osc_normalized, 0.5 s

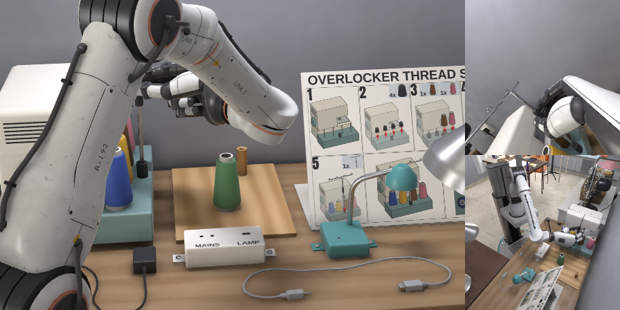R 708 87 246, -4 99 -15, 100 4 1, 9, tips 23 52 176, 33 82 178, 9 82 177, -14 61 80, -31 60 72. Base. Camera -580 -394 746, 88 21 -43, 23 -97 -1

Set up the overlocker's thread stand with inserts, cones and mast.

[0.003, 0.000, 0.004, 0.000, 0.000, 0.000, 1.00, 0.000, 0.000, 0.000, 0.003, 0.010, 0.002, 0.000, 0.000, 0.000, 0.000, 0.000, 0.000, 0.000, 0.000, 0.000, 0.000, 0.000, 0.000]
